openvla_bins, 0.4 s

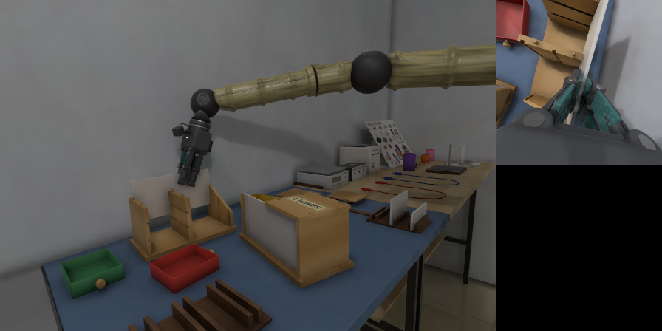R -181 40 778, -23 97 -6, -61 -10 78, 4. Base. Camera 306, -5 -99 -16

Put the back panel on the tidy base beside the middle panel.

129 157 134 128 128 128 0 128 128 128
